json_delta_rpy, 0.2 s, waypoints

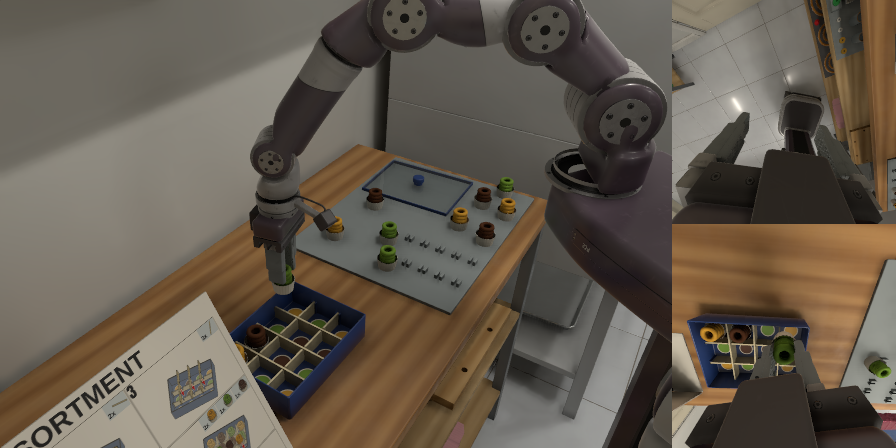R 457 -420 117, 0 -1 -100, -69 -72 1, 30. L 426 231 267, 0 0 -100, 0 -100 0, 94. Base. Camera 682 311 727, -34 -76 -56, -91 40 0

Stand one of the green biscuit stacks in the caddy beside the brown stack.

{"right": {"position": {"x": 19.7, "y": 19.7, "z": -10.0}, "rotation": {"roll": 0.2, "pitch": -0.4, "yaw": 0.5}, "grip": 0.25}, "left": {"position": {"x": -0.2, "y": 0.1, "z": 0.6}, "rotation": {"roll": -0.1, "pitch": -0.1, "yaw": 0.0}}, "base": {"forward": -0.2, "left": -0.1, "turn_left": 0.0}}
